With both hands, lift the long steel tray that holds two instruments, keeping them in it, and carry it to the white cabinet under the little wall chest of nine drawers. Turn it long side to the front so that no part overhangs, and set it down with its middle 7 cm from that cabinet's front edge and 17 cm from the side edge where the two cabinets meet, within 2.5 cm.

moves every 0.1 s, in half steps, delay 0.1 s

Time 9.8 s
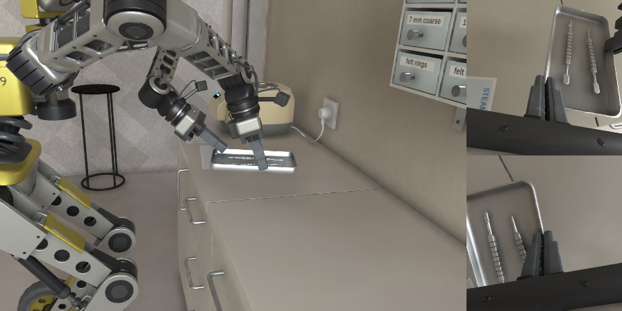C520 R526579458534594498492500400002e468497406 L505578487578562494492500400002e460513556

R496498410498534499500 L533498431501534498500e500506484
R492498413500534500500 L530498432498534499500e500508479
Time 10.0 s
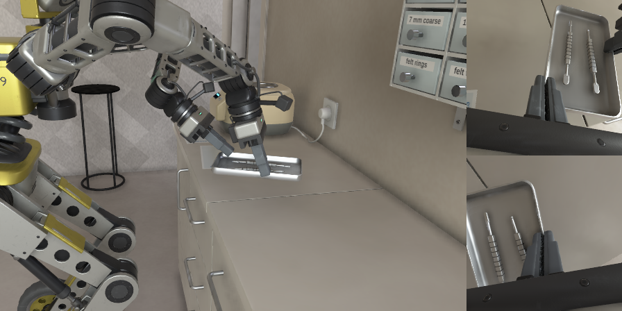C520 R526579449534594493479500402002e464498401 L509578480577562484479501402002e460514553

R489498415500534500500 L527498433498534499500
R484500419497534501500 L523500435500534500500
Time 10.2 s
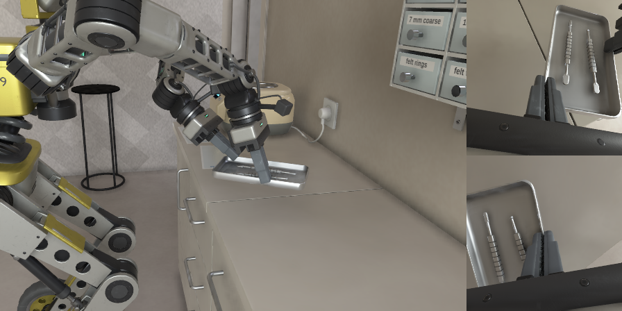C520 R525579440533594490467501406002e460500396 L512578472574562474467500406002e460515551

R479500424497536501500 L521500436500534500500
R476502429499536502500 L518500437499534497500e501530487
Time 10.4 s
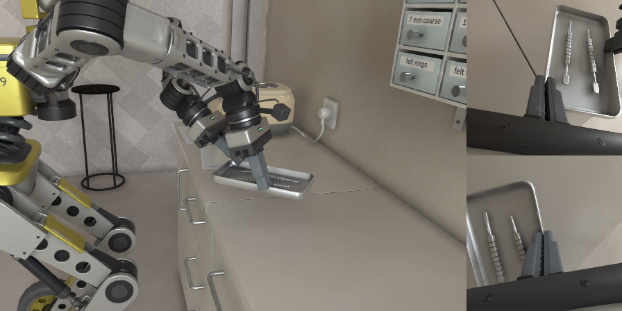C520 R523579431531594485455501411002e456502392 L515578465570562465455500411002e460516549

R474502432500534500500 L515504437499536497500e501540487
R470506436499534502500 L513508441500536500500e499542481
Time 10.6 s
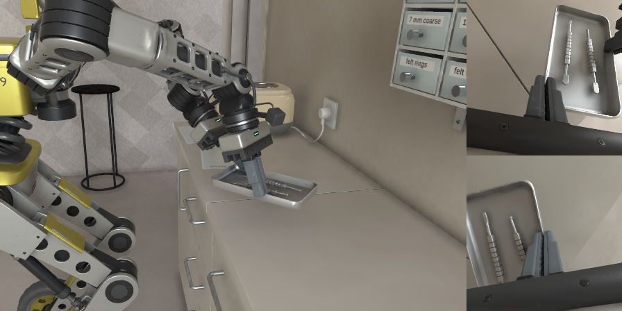C520 R520579424529594481444501417002e452504388 L516578459565562456444500417002e460520547

R467514442499534502500 L510514443500534500500e498538476
R468532452499532502500 L507532451498530499500e495554472
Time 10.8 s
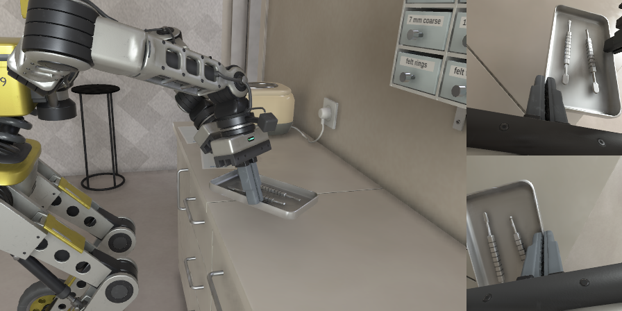C520 R517580417526594478434500425002e449508385 L518579452558562448433500425002e460524544

R472552461499528502500 L505552459499526497500e492566470
R483558477500518500500 L504558477499516497500e490564481
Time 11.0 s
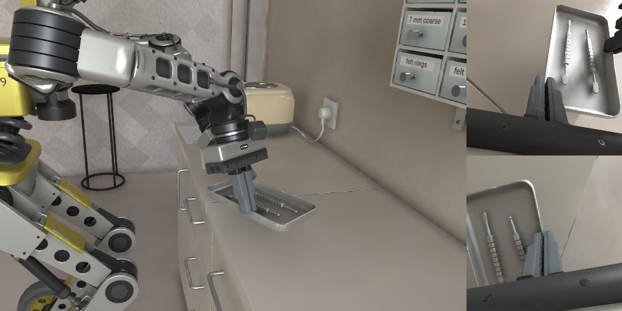C520 R514583413524594476427501431002e447510384 L518582448554562443427500431002e459527543

R492552491 L501552491e490560490
R498540499 L501542498500502500500e490552494
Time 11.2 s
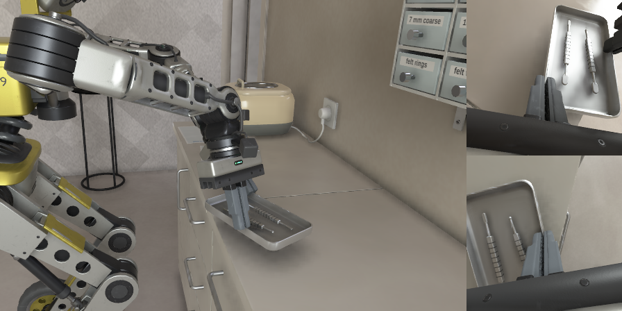C520 R512591410522594474422501437002e448512384 L519589445550562439422500437002e458537540

R500530500 L502532501e490540497
R500520500 L501522503e495528497
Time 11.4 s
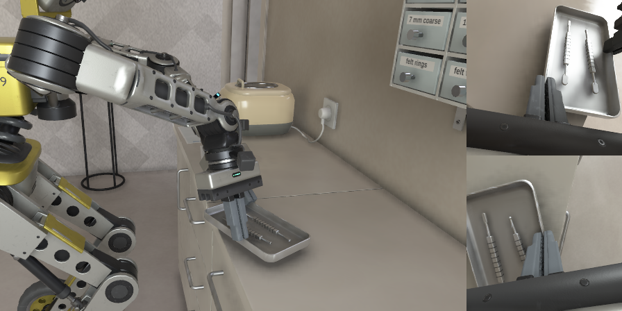C520 R512594410522594474422501437002e449512384 L519592445549562439422500437002e457540539

R500510500 L499512502e497516501
hold
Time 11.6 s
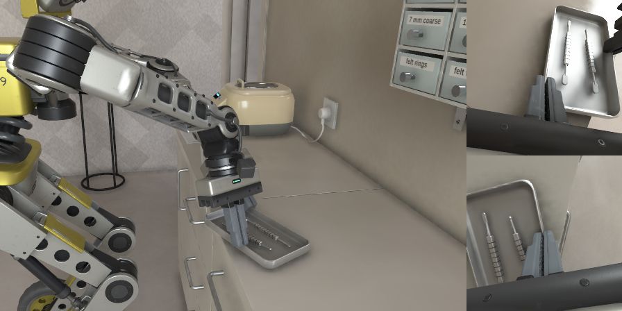C520 R512596410522594474422500437002e450512385 L519595445549562439422500437002e456544539

hold
hold
